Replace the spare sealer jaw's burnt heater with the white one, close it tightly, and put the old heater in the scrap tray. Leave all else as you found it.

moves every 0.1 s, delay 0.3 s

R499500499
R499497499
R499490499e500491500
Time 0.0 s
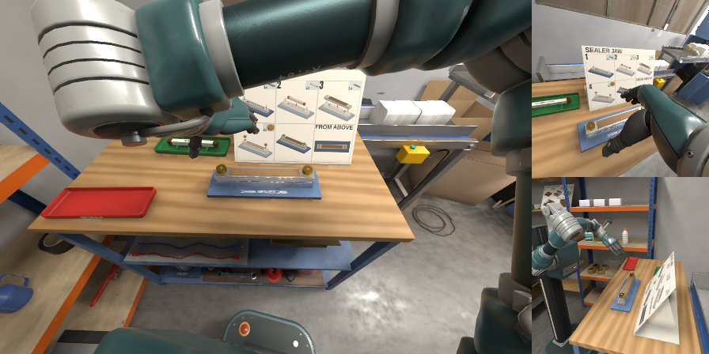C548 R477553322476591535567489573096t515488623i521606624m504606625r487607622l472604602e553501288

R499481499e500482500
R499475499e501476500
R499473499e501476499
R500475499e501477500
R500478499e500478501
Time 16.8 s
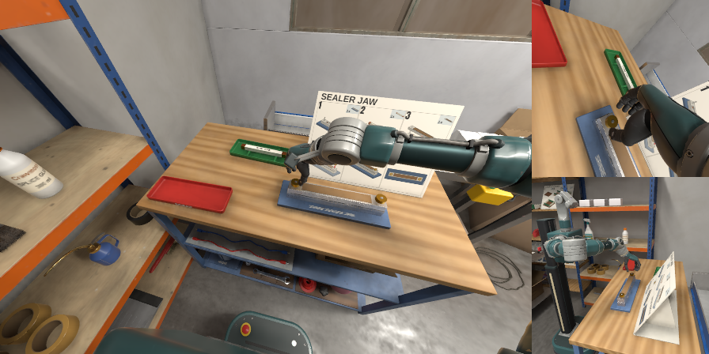C548 R523602340500600500465500594042t515519625i521575626m504575625r488576622l472578610e604539278

R500500500500545500500e464492526
R499500499500545500500e461491525
R499499499499545499500
R499500499499545499500e462497521
R499501499499545500500e462488516
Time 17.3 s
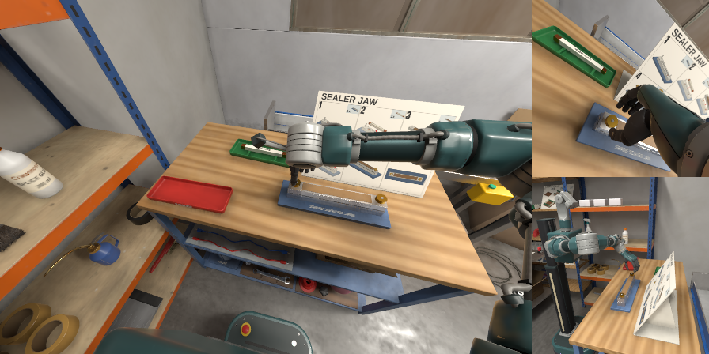C548 R523602341499600501540500592042t515519625i521575626m504575625r488576622l472578610e591536289

R499500499499545500500e464488513
R499498499499545500500e466488510
R499499499499543500500e468487507
R499499499500538500500e473489505
R499499499500529500500e482495504
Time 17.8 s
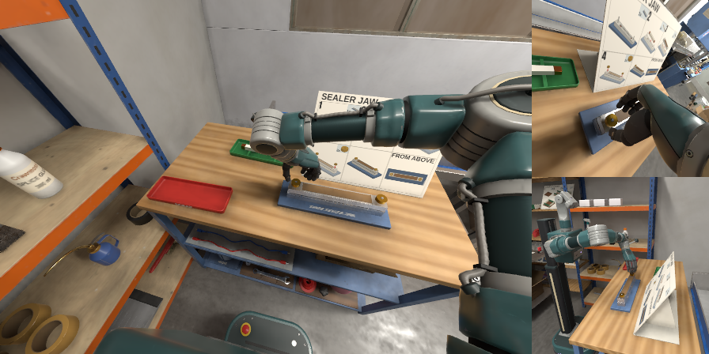C548 R523602341499600501593500537042t515519625i521575626m504575625r488576622l472578610e573531298

R499500499500519500500e488498503
R499500499500509500500
R499500499
hold
hold
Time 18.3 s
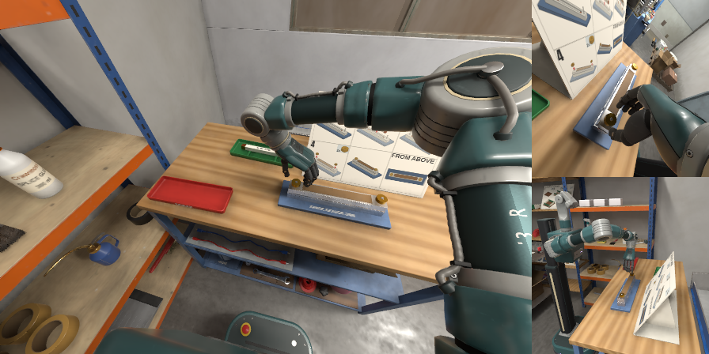C548 R523602340500600501598500480042t515519625i521575626m504575625r488576622l472578610e562527300

hold
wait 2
R500508499t500503500i500496500m500496500r500496500l500497500
R501516500t500509499m500499500l500496500
R501520500t500503500i500498500m500499500r500498500l500500499
R499517500i500499500m500499500r500499500l500499500
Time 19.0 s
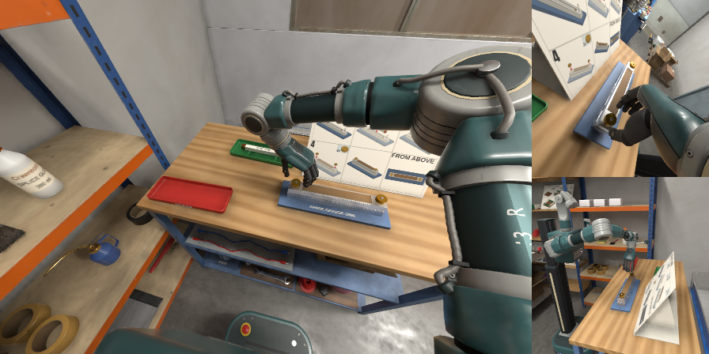C548 R523602340500600501597501477041t515519625i521575626m504575625r488576622l472578610e561527301

R499510499
hold
R499500499
R499500499
hold
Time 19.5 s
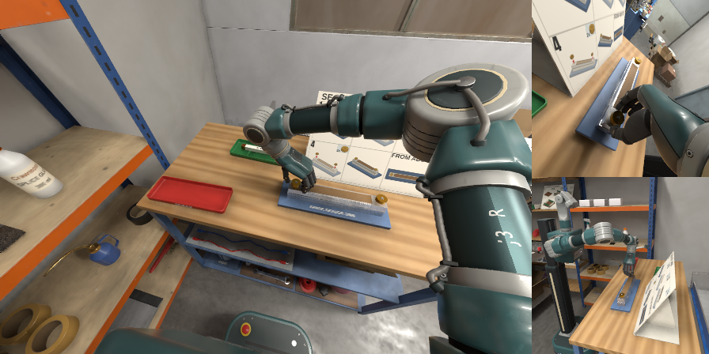C548 R524610341500600501597500478034t515522625i521572626m504572625r488572622l472575609e561531302

Rt500506500i500494500m500495500r500494500l500495500
Rt500512500i500488500m500489500r500488500l500490500
Rt500512500i500488500m500488500r500488500l500489500
Rt500502500i500499500m500495500r500494500l500494500
R498500499500499500500t501509497i499493498m500499499r500496500l501494500
Rt503527490i499484494m500496497
R498500499500498500500t505540480i499476490m501491495
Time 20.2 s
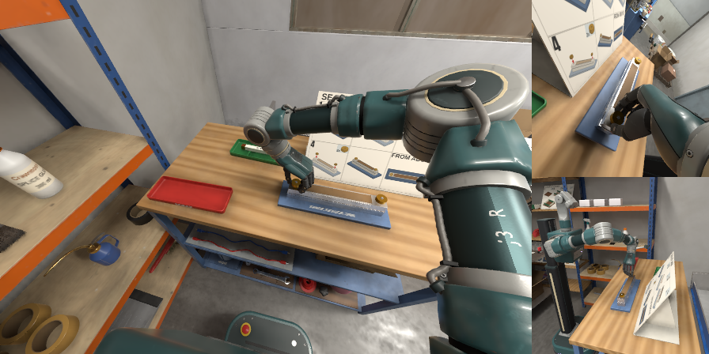C548 R524610341500600501597500477022t515528626i522566627m504564626r488561622l472565610e561531302

R499499499500497500500t506543478i499473489m501488495
R500499499500494500500i498472488
R500499500500492500500
R500499500500489500500m500487495
R500499500500485500500e503493497
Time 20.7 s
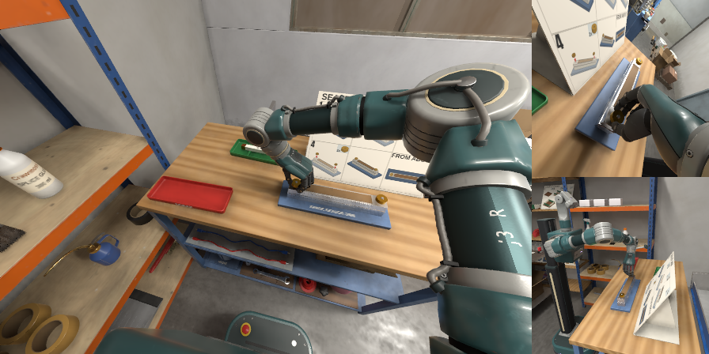C548 R523610340500600500598500481018t514532624i525566626m504564625r488558622l473560610e561531302

R500499500501477500500
R500499500501470500500
R500499499500461500500t511540479i494472489
R499499499500451499500e530497488
R499499500501445499500
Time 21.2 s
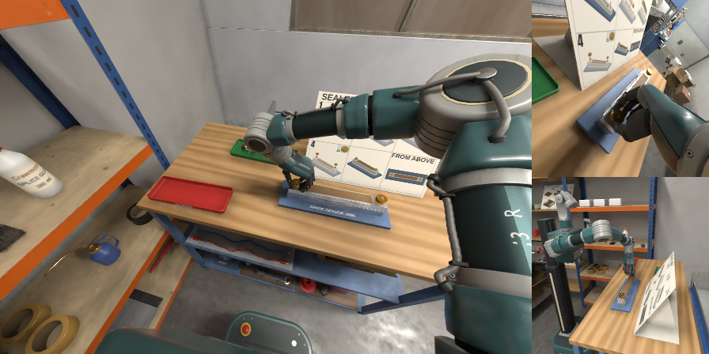C548 R523610340499600500600501509018t512532624i525565626m504565625r488558622l473560610e563528301

R498499502501443500500t515539479i488475488
R498498501500442500500t518536481
R497499500500442500500t519535483m501490496e547502471
R497499500500442500500t518535483i494474489m502492496e544502469
R496499500500442501500t513536482i497470488m502494497
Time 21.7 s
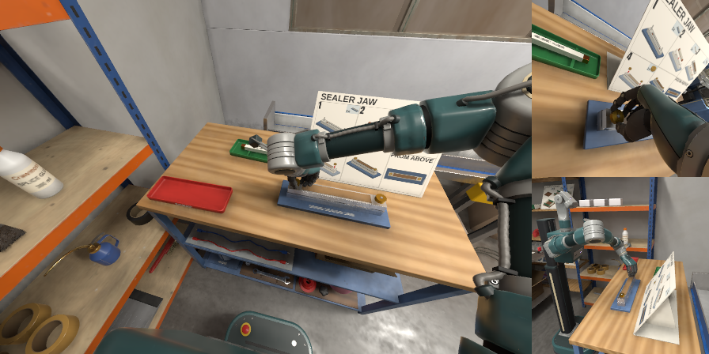C548 R523610340500600500557500582014t507534623i528563626m503562625r488558622l473560610e578526295

R494499500501447501500t508536482m502497498e529501474
R492498500501456501500t502537481
R490498499500464501500t496536481i506467487m501502500
R490498498500467501500t495537480i506470489m501499499
R490498497500469501500e506507497
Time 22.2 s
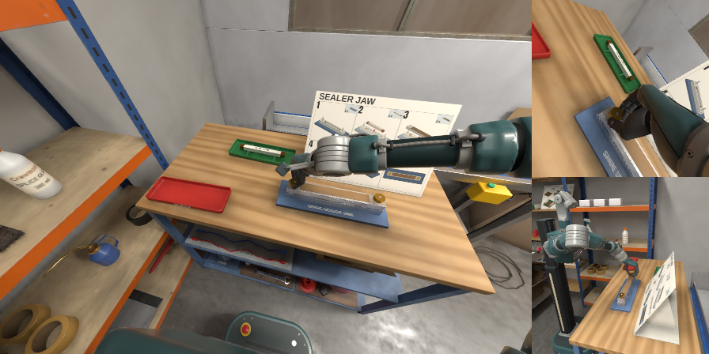C548 R524610341501600500467500594011t527535623i514569626m504554622r488558622l473560610e597527280

R490498497500470501500e510520499
R491499496500470501500t508538480i490474490m501492496
R493498496500470501500t517535482i487482493m501488495
R494498497499466501500t522532484m501489495
R495498497499460500500t523532484i493481493
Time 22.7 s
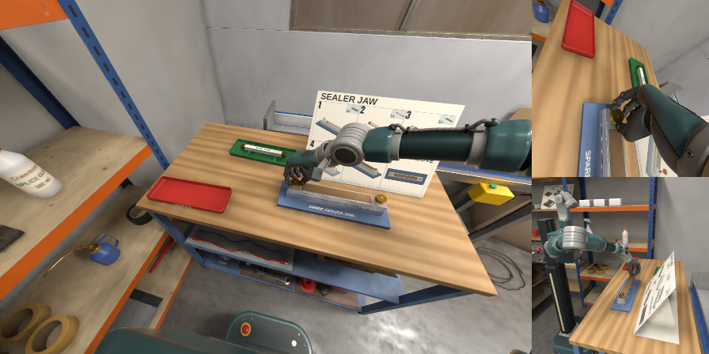C548 R524610341501600501423500564010t505535622i532560625m504562624r488558622l473560610e601528277

R495499496499454500500t520532484m501492496e490531518
R494499494499449500500m501495497e479526526
R494498493498444500500t510534483i499474491e470520530
R494498492498442500500t506535482i500472490m501499499e461517535
R496498491498441499500t496534483e455510535
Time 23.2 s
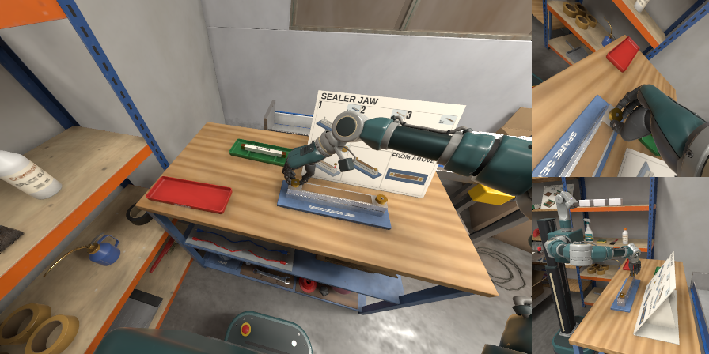C549 R524610341501600502400501495014t523533623i520569627m504555622r488558622l473560610e600546283

R497498491498441499500e453506531
R499498492498444499500t496534483e454501526
R500498493498452499500
R501498494499463498500t503536482i500472490m501497498
R502498495499479499500
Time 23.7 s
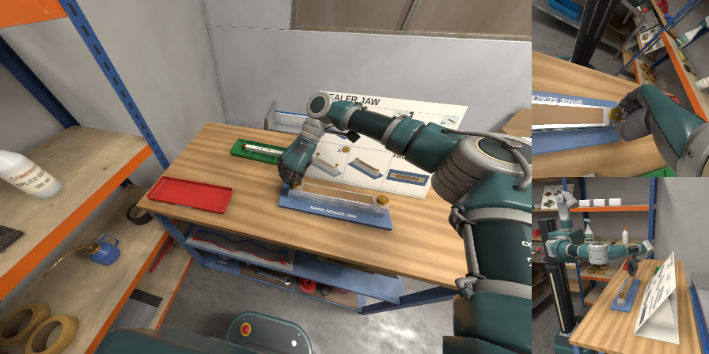C549 R524609341499600502442501419014t519533624i519569627m503556623r488558622l473560610e585550295

hold
hold
Rt505536481
hold
hold
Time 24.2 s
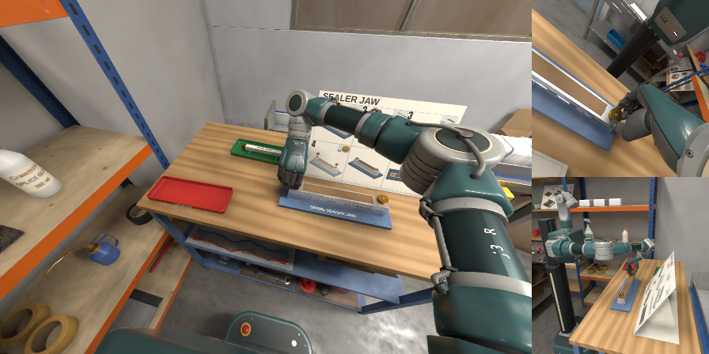C549 R523609341499600501481501402015t519533624i520569627m503556623r488558622l473560610e573550301

hold
R501499498500500500500t506537481
hold
R501499498
hold
R500500499500500500500
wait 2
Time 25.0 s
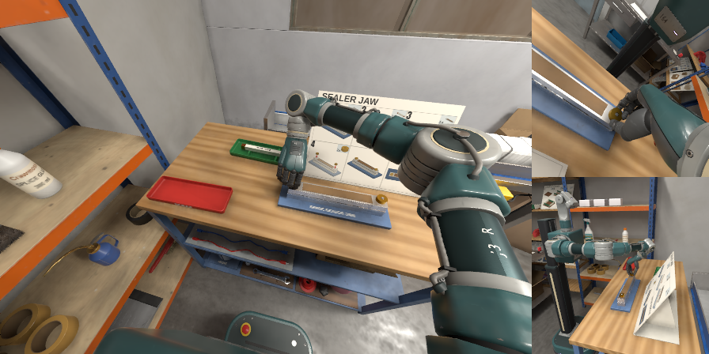C548 R523609341498600501481501402014t521533624i520569627m503556622r488558622l473560610e573551302

hold
R499500499500500500500t504535481i501470489
hold
hold
Rt502534482i496468488
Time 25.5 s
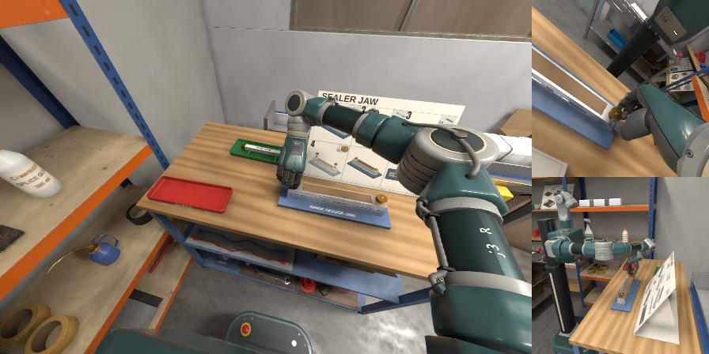C548 R522610342498600501482501402014t523534623i519570627m504556622r488558622l473560610e572551302

hold
R501500498t503527488i497475492m500500501
R502498495500501499500t499509497i506491498m500502501
R505497493499501498500t496498500i507500500r500501500l500501500
R506498493t497498500i504502500m500504501r500502500l500502500
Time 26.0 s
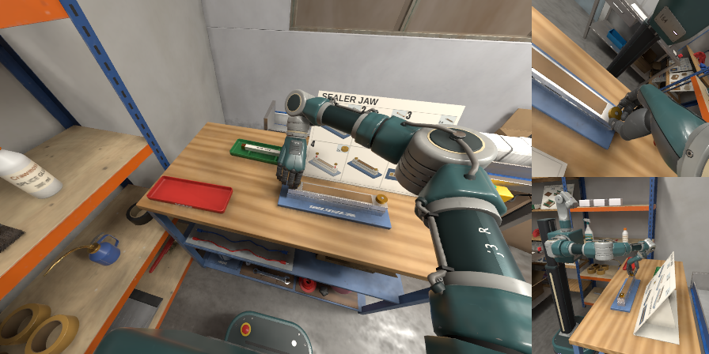C548 R522610342498600501482501402011t525535623i517570627m504552620r488558622l473560610e572551302

R505498495499500498500t500500499i502503500m500504500r500503500l500503500
Rt501501499i502503500m500505500r500503500l500503500
Rt500497500i501504500m500509502r500507500l500507500
Rt497490500i499506499m500518503r500514500l500514500
Rt495487500i498504499m501522503r500512500l500513500
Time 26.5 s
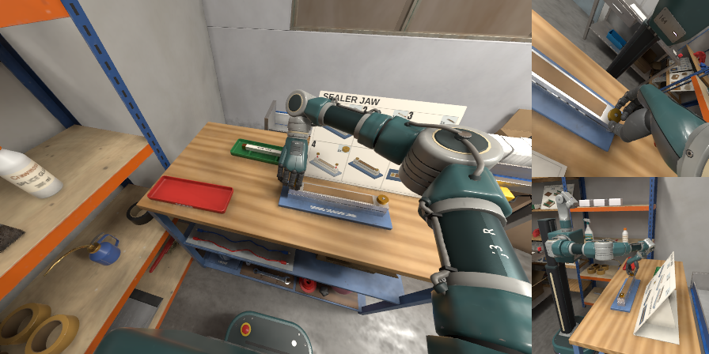C548 R523609341499600501481501402019t522529624i523572627m504554621r488560622l473562610e573551301

Rt494491500i498501499m501520502r500509500
Rt496497500i498498499m500506501
R497500499i499498500m500497501
hold
hold
